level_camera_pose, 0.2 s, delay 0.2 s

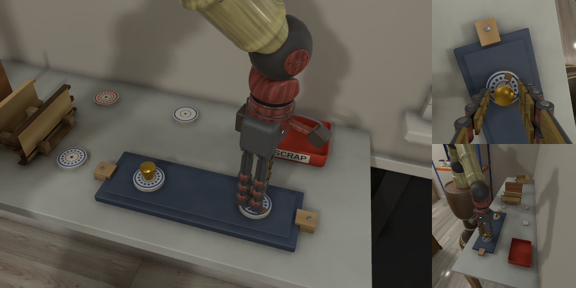R 89 520 449, 0 100 -1, -49 -1 -87, 42. Camera 585, 2 68 74, 100 -3 0
R522630362500600499451499413042

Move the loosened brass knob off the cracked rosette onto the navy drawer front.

R522630362500600500401500487042
